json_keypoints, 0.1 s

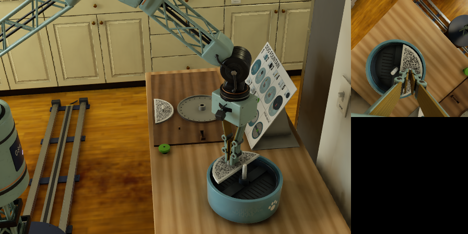R 917 -301 152, 0 0 -100, -59 81 0, 7. Base. Camera 649 -1434 1079, 6 83 -55, 99 -10 -3
{"arm": {"points": [917.0, -300.4, 271.8, 924.7, -311.4, 151.8, 909.0, -290.0, 151.8]}, "base": [0.0, 0.0, 0.000]}

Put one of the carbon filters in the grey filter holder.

{"arm": {"points": [917.7, -300.4, 269.1, 923.4, -308.9, 149.1, 911.4, -292.6, 149.1]}}
